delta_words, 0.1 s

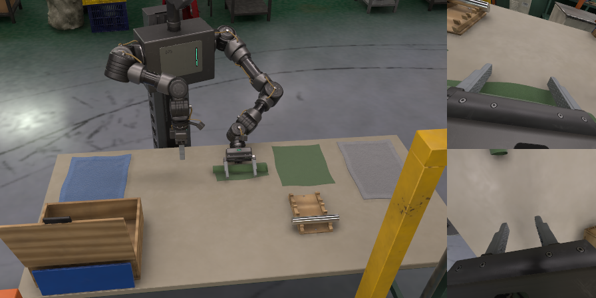R -155 1142 1380, 2 98 -17, 10 -17 -98, 51. L 94 1232 1350, 10 38 -92, -99 0 -11, 109. Base. Camera 1259, 1 63 78, 100 -1 0

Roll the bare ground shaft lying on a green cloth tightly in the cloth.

R right 0 L left 1 up 10 away 14 tipnear 1 B500500500
